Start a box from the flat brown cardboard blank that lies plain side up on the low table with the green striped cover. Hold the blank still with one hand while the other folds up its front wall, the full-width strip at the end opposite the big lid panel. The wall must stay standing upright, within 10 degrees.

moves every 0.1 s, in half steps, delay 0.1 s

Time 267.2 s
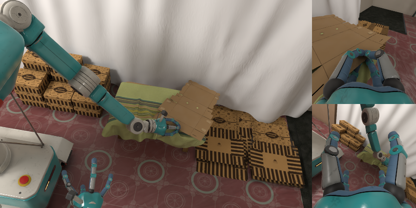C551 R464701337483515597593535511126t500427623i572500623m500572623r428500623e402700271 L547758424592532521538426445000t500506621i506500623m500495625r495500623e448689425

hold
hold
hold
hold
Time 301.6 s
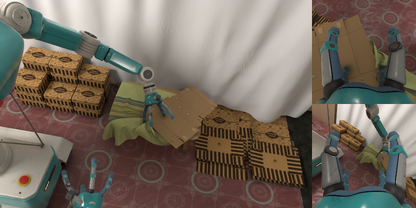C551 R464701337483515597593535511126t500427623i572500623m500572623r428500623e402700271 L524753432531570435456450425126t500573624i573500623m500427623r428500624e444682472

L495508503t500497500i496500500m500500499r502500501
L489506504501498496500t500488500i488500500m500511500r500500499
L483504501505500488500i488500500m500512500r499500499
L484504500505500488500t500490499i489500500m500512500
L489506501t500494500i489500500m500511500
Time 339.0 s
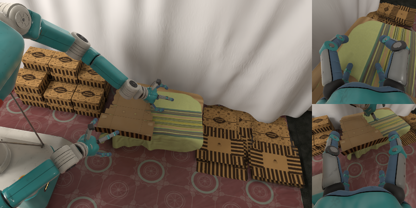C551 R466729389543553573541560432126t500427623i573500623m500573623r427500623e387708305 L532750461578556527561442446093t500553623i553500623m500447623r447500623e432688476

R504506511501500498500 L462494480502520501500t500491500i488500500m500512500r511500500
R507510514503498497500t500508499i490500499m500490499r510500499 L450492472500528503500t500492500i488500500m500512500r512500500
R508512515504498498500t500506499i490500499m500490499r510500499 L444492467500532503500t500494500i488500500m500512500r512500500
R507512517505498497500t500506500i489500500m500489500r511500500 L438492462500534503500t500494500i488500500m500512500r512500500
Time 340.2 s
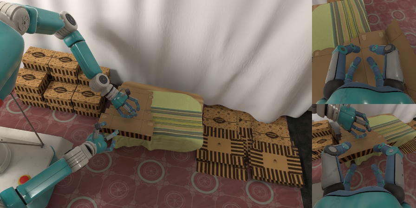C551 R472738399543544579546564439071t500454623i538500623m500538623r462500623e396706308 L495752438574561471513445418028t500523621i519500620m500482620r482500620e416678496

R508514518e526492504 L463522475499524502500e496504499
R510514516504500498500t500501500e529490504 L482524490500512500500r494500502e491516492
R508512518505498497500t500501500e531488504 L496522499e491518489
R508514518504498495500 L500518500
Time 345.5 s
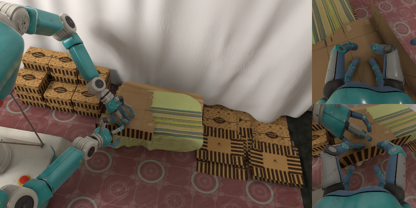C551 R474749411541556572541559430080t500453623i546500623m500546623r454500623e417695312 L489758433569561461502444417043t500528623i528500623m500472623r472500623e415680495

R499524513490502505500 Lr490500503
R500526506
R500520500e508490512
R498512496
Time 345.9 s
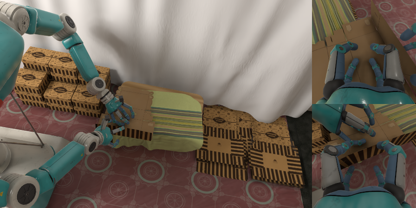C551 R474754413541562567538555426080t500453623i546500623m500546623r454500623e417693320 L489758433569561461502444417043t500528623i528500623m500472623r472500623e415679495

R499506489 Lr491500502
R496502483
R496498483 Lm500490502
R498498487
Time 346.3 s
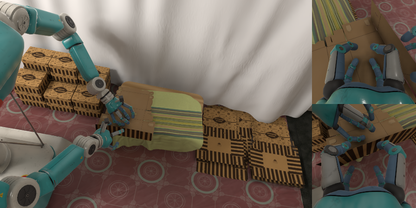C551 R473756411541562567538555426080t500453623i546500623m500546623r454500623e418693318 L489758433569561460502444417044t500528623i528500623m500471623r471500624e415679495

R500498494 Lr492500502
R500498500
R500498506 Lm500491502
R501498508 Lr493500502
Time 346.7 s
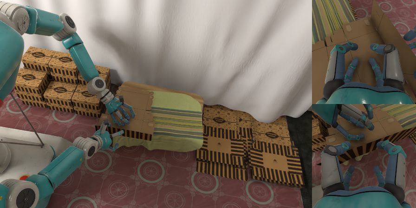C551 R473756410541562567538555426080t500453623i546500623m500546623r454500623e417694316 L489758433569561460502444417044t500528623i528500623m500471623r471500624e415679495

Lr493500501
hold
Lm500492502
hold
R500494500t500493500i507500500m500507500r493500500 L497502503t500506500i507500500m500485502r486500501
R502484501t500485500i515500500m500516500r484500500 L497486503t500515500i515500500m500474500r476500500
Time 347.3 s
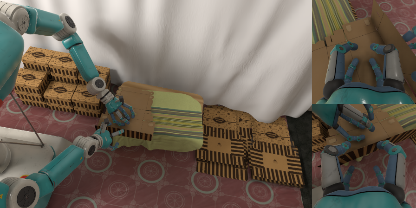C551 R473756411541562567538555426080t500453623i546500623m500546623r454500623e417694318 L489758433569561461502444417044t500528623i528500623m500471623r471500623e415679495

R502474501t500477500i523500500m500523500r477500500 L505472507500496500500t500522500i523500500m500463497r465500497
R498464499i521500500m500521500r479500500 L524466515500484500500t500519500i520500500m500463494r465500495
R495458488m500513499 L541466523500474497500m500472493r479500495
R490458472503500500500t500495499 L553470528500470497500m500486495r501500500
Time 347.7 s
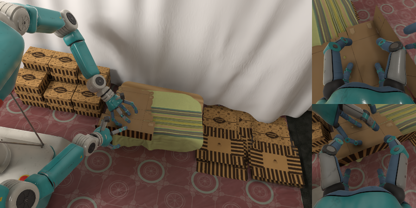C551 R473751411541562567538555426122t500432624i567500624m500568624r433500624e417695315 L491754435570562464507444417092t500548624i547500624m500442623r442500623e417676497

R486458461504500498500 L556474530500466497500m500509501r511500502
R483456456505500497500 L559478536500466497500m500516504r512500503
R484454454507500495500 L558486537500466497500m500516504
R484454454507500495500 L561490537500466497500r504500501
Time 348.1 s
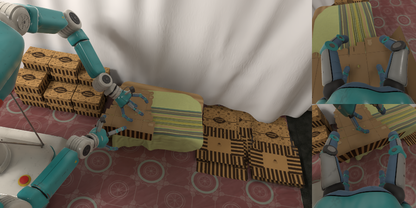C551 R471742403541559569539557428126t500427623i573500624m500572623r427500623e415698303 L504748442578560482525444421102t500552624i552500624m500437621r443500622e421676496

R484458457505500497500 L558494535500468497500m500505501
R488464465504500498500e494500455 L549498529500472497500
R490472472504500498500 L541502523501476498500e535502478
R492478479 L538500520500480497500e546490481
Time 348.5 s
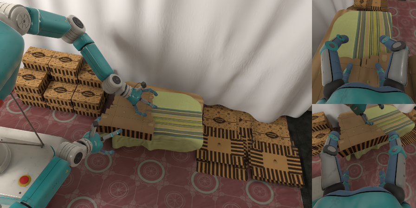C551 R468733394543556571540559430126t500427623i573500624m500572623r427500623e411700292 L516747450581558501542443430093t500553624i553500624m500446623r447500623e426679490

R495484485501500498500 L537498519501482496500e505526473
R495486490 L532498515501484496500e456576450
R495490490501500498500 L524506521500484500500e445582438
R497490492 L524506527500482500500e480548450
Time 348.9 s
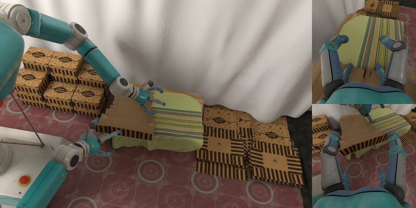C551 R467730390543554572541560431126t500427623i573500624m500572623r427500623e410700287 L524748454582556513550442436093t500553624i553500624m500446623r447500623e426686484

R498494496 L531508525501480498500
L540510524500476497500
L528514517500484497500
L510520506
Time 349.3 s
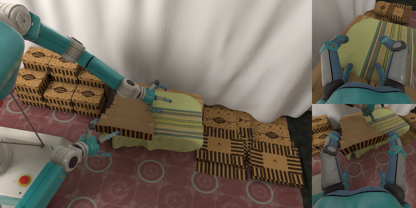C551 R466729389544554572541560431126t500427623i573500624m500572623r427500623e410700286 L531751460579556525559442444093t500553624i553500624m500446623r447500623e427693473

L502520501
L501516498
L503508505
L505504510
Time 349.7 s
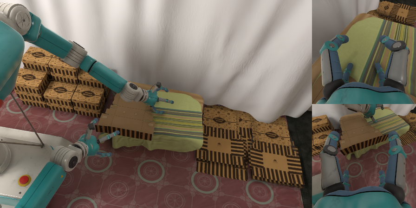C551 R466728389544554572541560431126t500427623i573500624m500572623r427500623e410700286 L532755461579556527560441446092t500553624i553500624m500447623r448500623e429694469

L511504518500502500500r498500500
L516504524500504500500
L519502527502506501500m500497501r497500500
L520502528502506501500r496500500
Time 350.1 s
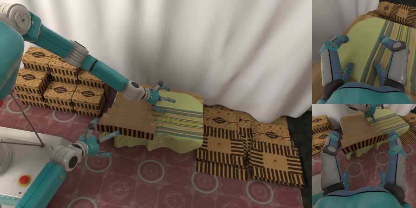C551 R466729389544554572541560431126t500427623i573500624m500572623r427500623e410700286 L535755464579556525559441445090t500553624i553500624m500450623r449500623e431693470

L520502528501506498500m500496501
L519504530501506498500m500495500r496500500
L519504530502506501500r496500500
L519504530502506501500m500494500r495500500
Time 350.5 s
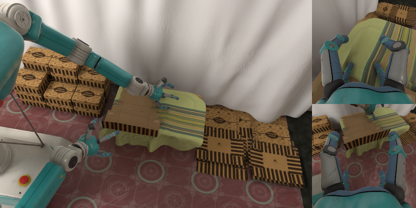C551 R466729389544554572541560431126t500427623i573500624m500572623r427500623e410700286 L540755469580556521556441442090t500553624i553500624m500450624r449500623e435690470

L517504529503506500500m500494500
L514504526m500493499
L513504522500504500500r495500500
L508504518m500493499
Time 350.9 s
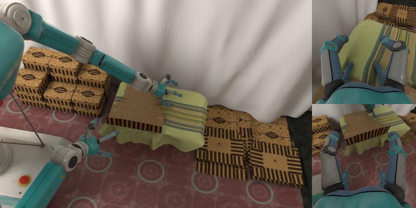C551 R466729389544554572541560431126t500427623i573500624m500572623r427500623e410700286 L544755474581556519554441440091t500553624i553500624m500449624r448500623e439687470

L502504513r495500500
L499504507m500493499
hold
Lm500492499r495500499
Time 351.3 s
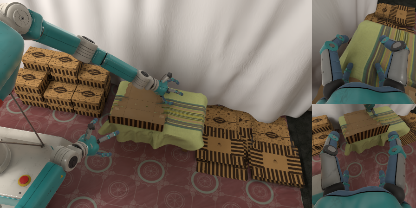C551 R466729389544554572541560431126t500427623i573500624m500572623r427500623e410700286 L546755476581556517553441440091t500553624i553500624m500448623r447500623e441686469

hold
Lr495500500
Lr495500500
hold
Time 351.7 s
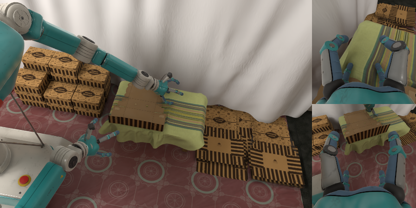C551 R466729389544554572541560431126t500427623i573500624m500572623r427500623e410700286 L546755476581556517553441440092t500552624i553500624m500448623r447500623e441686469

Lm500492500
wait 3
Lt500501499m500491499r494500500
L496492505503502497500t500510500i509500500m500481498r485500499
L495476503502506491500t500518500i518500500m500470495r474500497
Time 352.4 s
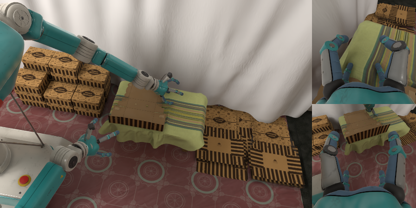C551 R466729389544554572541560431126t500427623i573500624m500572623r427500623e410700286 L546755476581556517553441439093t500553623i553500624m500447623r446500623e441686469

L490454494502508489500t500517500i519500499m500468492r471500494
L482436481502506489500m500476492
L470424471501508487500t500505499m500498500r499500500
L457424465502508486500t500502500m500510505r508500504
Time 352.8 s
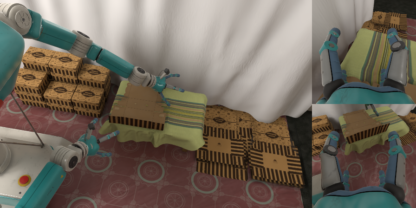C551 R466728389544554572541560431126t500427623i573500624m500572623r427500623e410700286 L543744473586549514546438436126t500571623i572500623m500413616r417500618e434686477

L448428462502508486500m500513506
L445434460502510486500m500509504r506500503
L446438461501510487500
L452446466501506487500
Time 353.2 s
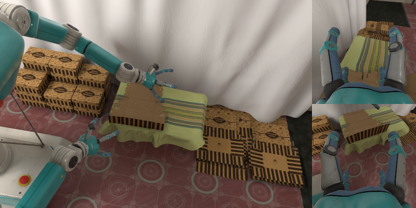C551 R466729389544554572541560431126t500427623i573500624m500572623r427500623e410700286 L532729464591540508535435432126t500573623i573500623m500426622r426500623e421685487

L464458474501506490500e471494517
L476468482501504493500
L488480489
hold
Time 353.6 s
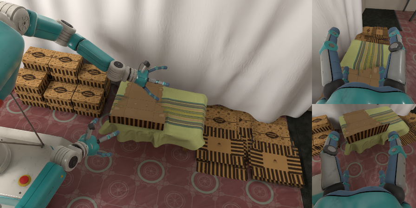C551 R466729389544554572541560431126t500427623i573500624m500572623r427500623e410700286 L525721459594534506528434431126t500573623i573500623m500427623r427500623e415684491

hold
hold
hold
hold
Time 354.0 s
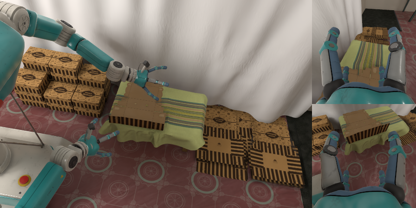C551 R466729389544554572541560431126t500427623i573500624m500572623r427500623e410700286 L525721459594534506528434431126t500573623i573500623m500427623r427500623e414684491

hold
hold
hold
hold
